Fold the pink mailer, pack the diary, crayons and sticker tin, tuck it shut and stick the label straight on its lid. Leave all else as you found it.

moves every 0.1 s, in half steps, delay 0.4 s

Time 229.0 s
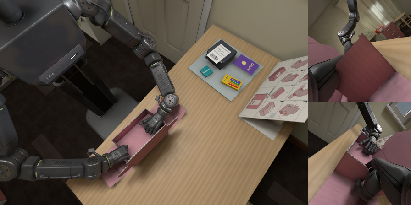C569 R446717266506600506581492558000t516530589i517542591m504538550r491536547l482535543e356653251 L479721296475590464565543563000t556425572i519450597m504453597r490452599l475456585e477664384

R497478503502504495500t499492501i499512501m501498504r500500501l500498502
R494450502506508487500t498488502i498516501m501499507r500498505l500499502
R490422497509514479500i497515500m501499512r500499504l500498505
R484408487511516474500i498509500l500499503
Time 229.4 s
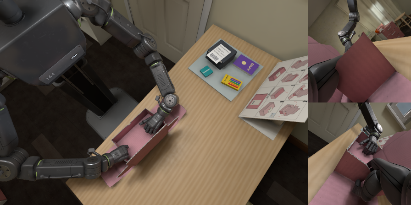C569 R446717266506600505582492557000t516528589i517543591m504538550r491536547l482535543e356653251 L479721295475590464565543563000t556425572i519450597m504453597r490452599l475456585e477664385

R466416468515518473500t499499500m500500508r500500502l501498503
R448434450517518472500m500500502l501499502
R431452433517518472500t500501499r500500502l501500501
R421460424515518473500r500500502l500500501
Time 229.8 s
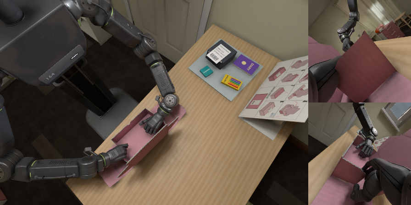C569 R445710267512599507583486553018t514517591i515559592m505537557r492534551l482534545e351651249 L479721295475590464565543563000t556425572i519450597m504453598r490452599l475456585e477664385

R417466421515518473500m500500499
R421470424515516473500r500500502l500500501
R446480446510512481500e448482521
R476490471505506490500e476488510
